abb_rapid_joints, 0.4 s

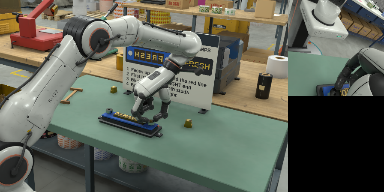R joints 26 38 68 -41 139 148, 541 -203 40, -1 -1 -100, -69 72 0, 7, tips 25 46 154, 26 85 156, 9 64 89, -14 60 79, -31 60 73. Torso joints 413. Base. Camera -450 -521 553, 88 31 -37, 35 -94 4
MoveAbsJ [25.6,37.9,68.4,-41.0,139.4,147.5], vmax, fine, tool0;
g_MoveTo 7.3;
Set_thumb [25.4,46.4,154.0];
Set_index [25.9,85.5,155.7];
Set_middle [9.3,64.5,88.6];
Set_ring [-14.1,60.0,79.5];
Set_little [-31.2,59.7,72.6];
Set_torso [413.3];
Set_base [0.0,0.0,0.0];

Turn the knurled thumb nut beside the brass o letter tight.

MoveAbsJ [28.6,35.9,71.7,-28.5,131.4,162.8], vmax, fine, tool0;
g_MoveTo 8.7;
Set_thumb [25.3,45.0,154.0];
Set_index [25.7,86.7,155.7];
Set_middle [9.4,64.5,88.5];
Set_ring [-14.1,59.5,79.0];
Set_little [-30.7,59.7,72.6];
